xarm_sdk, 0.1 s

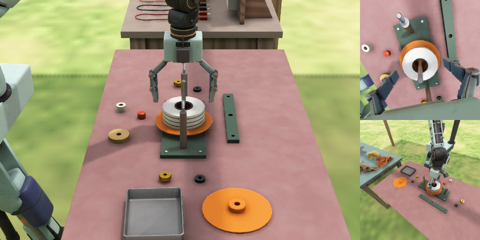R 467 254 91, 0 0 -100, 100 6 0, 133. Base. Camera 570 -1074 805, -7 86 -50, 100 8 -1
arm.set_servo_cartesian([467.2, 254.2, 91.1, 179.9, 0.3, 93.5])
arm.set_gripper_position(820)
base.move(0.0, 0.0, 0.0)

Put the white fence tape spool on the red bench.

arm.set_servo_cartesian([467.3, 253.2, 68.1, 179.7, 0.1, 93.5])
base.move(-0.1, -0.1, 0.0)
